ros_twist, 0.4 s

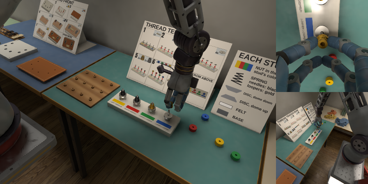R 644 -281 112, 0 1 -100, 100 1 0, 13, tips 18 -13 146, 18 16 146, -18 6 146, -18 -7 146. Base. Camera 120 -429 575, 68 40 -62, 55 -84 6

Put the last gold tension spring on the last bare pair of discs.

twist: {linear: {x: -0.001, y: -0.001, z: -0.034}, angular: {x: 0.00, y: 0.00, z: 0.00}}
gripper: {position: 0.000}
thumb: {thumb_x: 0.000, thumb_y: 0.000, thumb_z: 0.000}
index: {index_x: 0.000, index_y: 0.000, index_z: 0.000}
middle: {middle_x: 0.000, middle_y: 0.000, middle_z: 0.000}
ring: {ring_x: 0.000, ring_y: 0.000, ring_z: 0.000}
cmd_vel: {linear: {x: 0.000, y: 0.000}, angular: {z: 0.000}}
